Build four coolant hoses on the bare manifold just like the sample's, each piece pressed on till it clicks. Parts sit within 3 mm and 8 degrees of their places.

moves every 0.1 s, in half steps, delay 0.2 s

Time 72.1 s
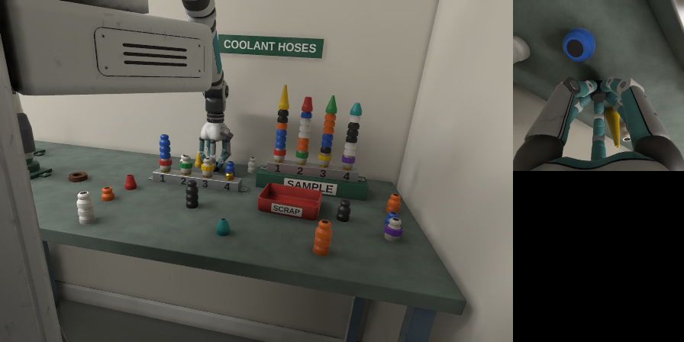C519 R468582509500600500406500534023t500481648i517495647m511515648r488517647l481494648e460446438

Rt500531480i465511469m476467469r524467469l537512469
Rt500538469i456514450m472460451r529460452l546515452
Ri457514453m472461452l545515453
R500494498t500536470
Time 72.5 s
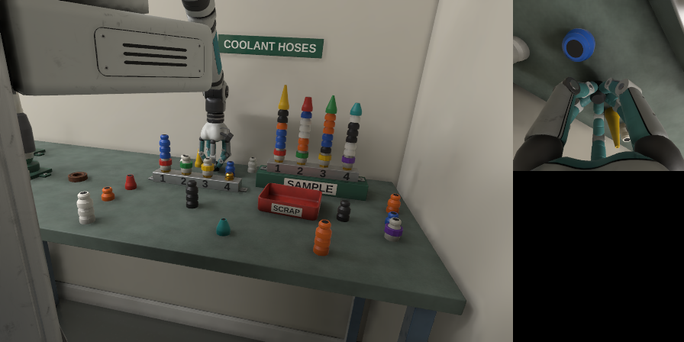C519 R468582509500600500406500534018t500485646i514496646m509513646r489515646l482494646e460446438

R500476496i458514454
R499456492i458514455
R499442476500502500500
R499438454500508500500
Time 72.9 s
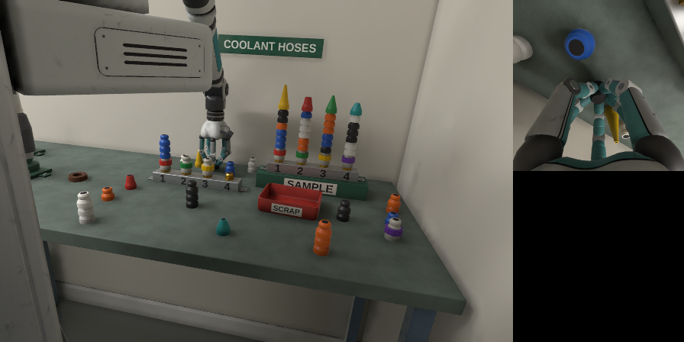C519 R468577509500600500406500534018t500485646i514496646m509513646r490515646l483495646e460441437

R500438430500520500500
R498440414500528500500
R497442408500532500500
R497446408498534500500
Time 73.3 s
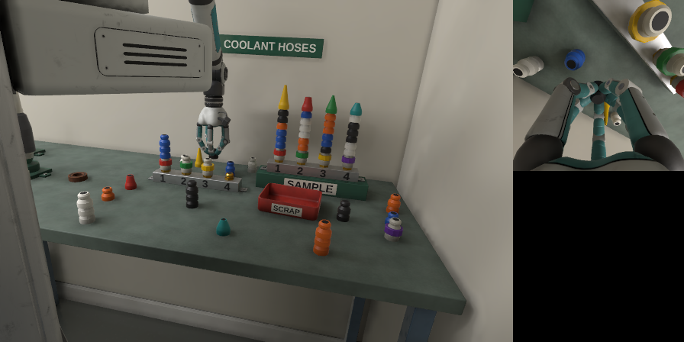C519 R468564495500600501411500546018t500485646i514496646m510513646r490515646l483495646e460422431

R498458412498532500500
R497474422498526500500
R499496440498516500500
R499514460
